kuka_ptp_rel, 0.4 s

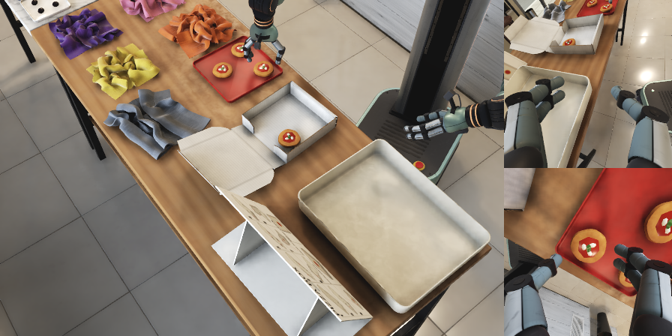R joints 16 37 93 37 -108 73, 481 -436 861, 1 0 -100, 33 -94 0, 77, tips 0 -48 145, 12 46 146, -12 46 146. L joints 24 11 92 64 -97 6, 559 118 955, 15 -79 -60, -96 4 -29, 69, tips 0 44 146, 12 -42 146, -12 -43 147. Torso joints 706. Base. Camera 1581 282 2133, -46 -33 -82, -55 83 -3

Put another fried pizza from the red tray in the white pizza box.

R: PTP_REL {A1 -0.14, A2 0.17, A3 -0.19, A4 0.14, A5 0.30, A6 -0.11}
R: GRIP(77.2)
L: PTP_REL {A1 -0.03, A2 -0.01, A3 0.07, A4 -0.01, A5 -0.01, A6 0.03}
L: GRIP(70.1)
